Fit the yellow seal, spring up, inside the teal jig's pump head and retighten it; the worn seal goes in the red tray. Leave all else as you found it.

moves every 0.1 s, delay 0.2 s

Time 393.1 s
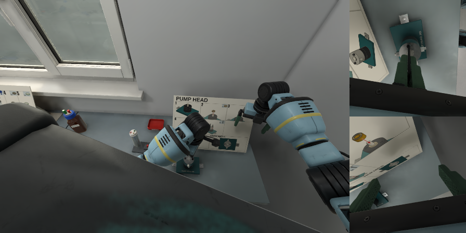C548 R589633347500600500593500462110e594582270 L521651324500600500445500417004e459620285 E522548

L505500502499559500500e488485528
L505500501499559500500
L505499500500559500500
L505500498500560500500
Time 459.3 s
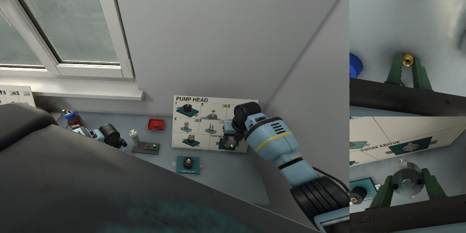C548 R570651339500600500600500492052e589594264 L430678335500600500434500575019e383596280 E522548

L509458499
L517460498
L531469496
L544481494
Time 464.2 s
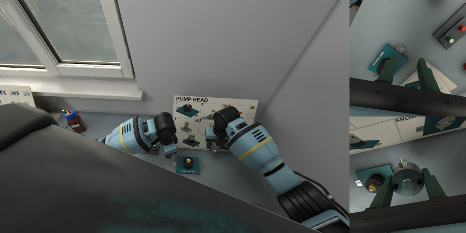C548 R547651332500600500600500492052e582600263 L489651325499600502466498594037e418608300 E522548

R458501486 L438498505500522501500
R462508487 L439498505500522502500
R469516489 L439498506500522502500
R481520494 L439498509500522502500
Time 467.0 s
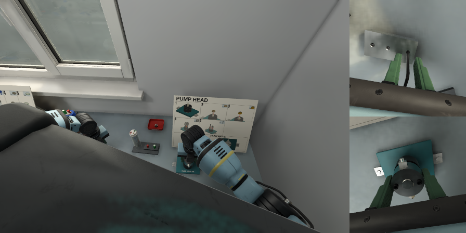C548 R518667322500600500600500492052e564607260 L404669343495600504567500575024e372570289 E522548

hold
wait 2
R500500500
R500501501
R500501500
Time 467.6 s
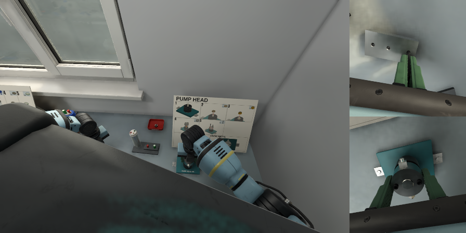C548 R518667322500600500600500492052e564607260 L404669343495600504567500575004e372570288 E522548

R500501500
R500503500
R500503501
hold
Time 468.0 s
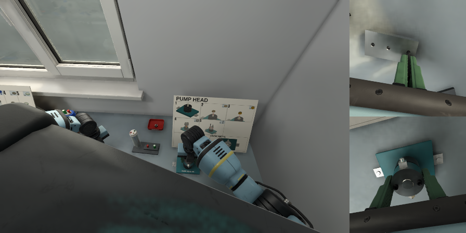C548 R519668322500600500600500492052e564607260 L404669343495600504567500575004e372570288 E522548

hold
R500501500500500500518 L500487500
L500473500
L501464500500499500500
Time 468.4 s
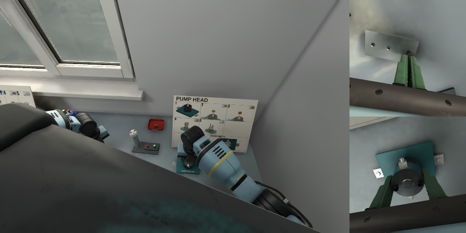C548 R518668322500600500600500492052e563607260 L404669343495600504567500575004e372570289 E522548

R500498500 L505462499500496500500
R500487500 L513460497500490499500
R500476499e508495504 L523463493500482499500
R500470497 L535475489501472498500
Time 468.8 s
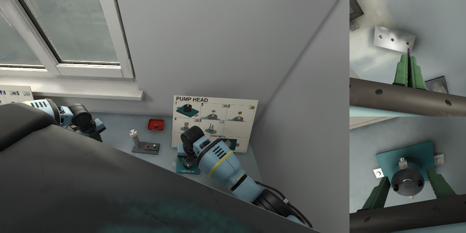C548 R518668322500600500600500492070e563607260 L405653343495600504563500578004e369559289 E522548

R498468494 L545488486501464498500
R493474481 L551495484501459498500
R487482468 L553497484501457498500
R482492456 L555498484501455497500
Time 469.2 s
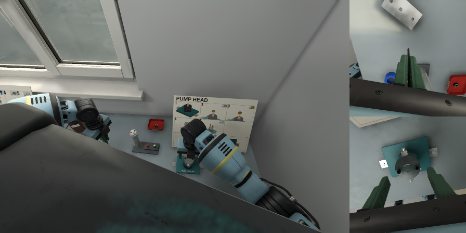C548 R518655321499600500600501492070e567606261 L422644338496600503524498597004e370558289 E522548

R480497450 L556498484501454497500
R479500447 L557498485501454498500
R478501447e497516477 L558498487501454498500
R479501448 L559498489500453498500
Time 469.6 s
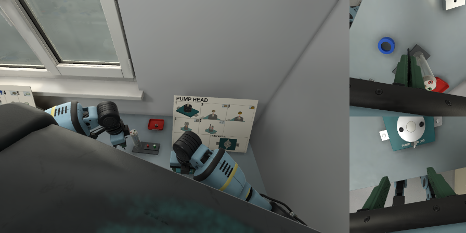C548 R510651301500600500600501492070e567612253 L445643331497600502458497591004e378577293 E522548

R480501450e498510485 L559498491500453498500
R483500458e502503495 L559498493500454498500e556536512
R488500470e504498502 L559498495500454498500e553519519
R493500484e503497503 L560498498500454498500e550505525
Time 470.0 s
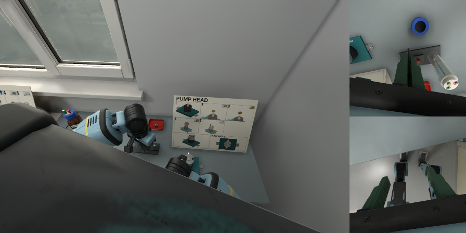C548 R501651279500600500600500492070e566618244 L471642326498600501410497544004e399599297 E522548

R498501494 L559499498500454498500e549498526
L558499497500455498500e548494525
R500500500500500500500 L556499497500457498500e547491522
L544503498500465498500e537494513
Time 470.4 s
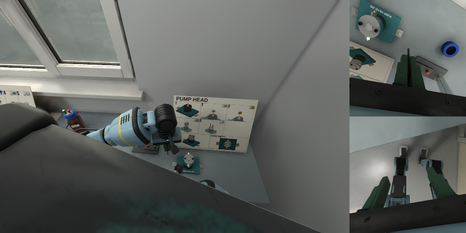C548 R499651273500600500600500492070e567618244 L496642325499600500403499477004e421604306 E522548

L528509499500477499500e525501502
L513509499500488499500
L504504500
hold
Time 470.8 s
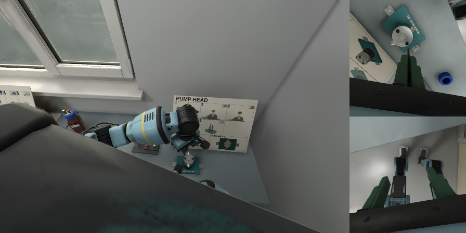C548 R498651273500600500600500492070e567618244 L513645324499600500423500437004e439603312 E522548

hold
L499505500499499500500
L499510500499498500500
L500511500500498500500
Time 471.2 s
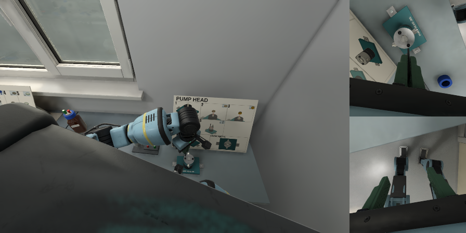C548 R498651273500600500600500492070e567618244 L513645324500600500423500436004e439603312 E522548

L500509500
L500507500
L500505500
L500505500
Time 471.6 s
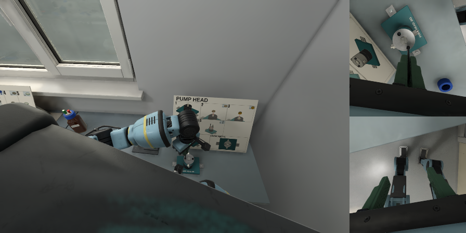C548 R498651273500600500600500492070e567618244 L513649324500600500424500434004e438604310 E522548

L500505500
L500504500
hold
hold
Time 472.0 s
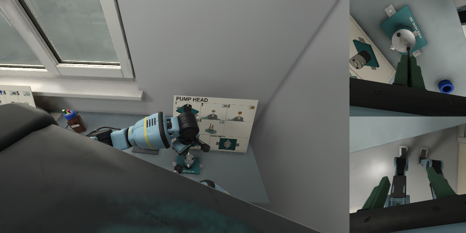C548 R498651273500600500600500492070e567618245 L513651324500600500424500435004e438605310 E522548

L501502500500522501500
L502502501500545501500
L503502500500555500500
L503502500500556500500e499483515
L503502499500556501500
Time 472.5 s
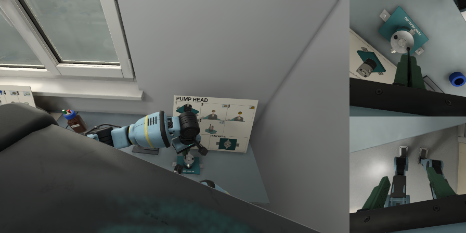C548 R498651273500600500600500492070e567618245 L514651325500600500404500471004e438601314 E522548

L503502498500556501500
L502502497500557500500
L502502497499557500500
L502502496499556501500
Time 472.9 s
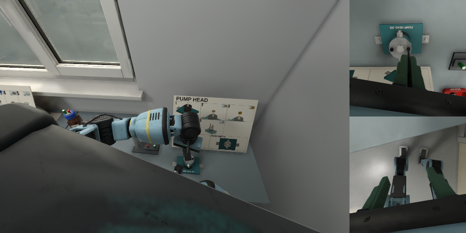C548 R498651273500600500600500492070e567618244 L515651325499600500409499541004e439595318 E522548

L501502496500556501500e502485510
L500502495500556500500e501484509
L500502496499556500500
L499502496499556501500
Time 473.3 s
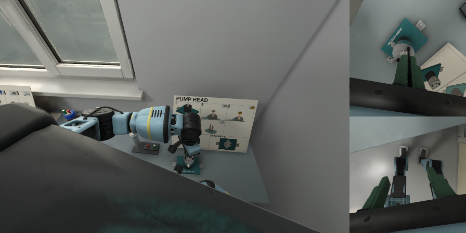C548 R498651273500600500600500492070e567618244 L515651324499600501469499595004e439589322 E522548

L498502496499556501500
L498502496500556501500
L497502496500556501500
L497502497499556501500
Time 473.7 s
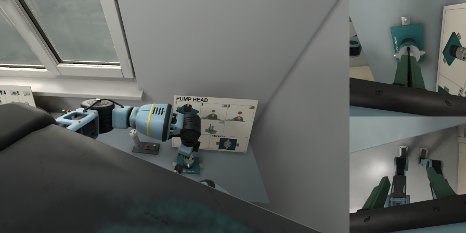C548 R498651273500600500600500492070e567618245 L515651323500600500549500587004e440584325 E522548

L496502498499556501500
L496502498499556501500
L496502499500556501500e502485506
L496502500500556501500
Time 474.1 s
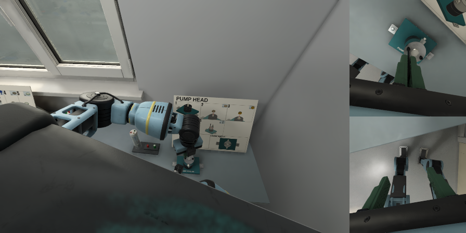C548 R499651273500600500600500492070e567618245 L514651322500600500597500524004e440579328 E522548

L496502500499556501500
L497502501499556501500
L497501501500552501500
L498498500500531501500
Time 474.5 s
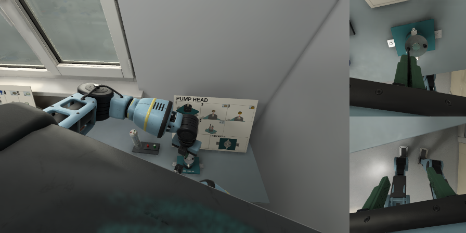C548 R499651273500600500600500492070e567618245 L513651322500600500583500444004e440573330 E522548

L499495499500505501500
L500495498499475501500
L501497498499452500500
L502500498500443499500e499510497
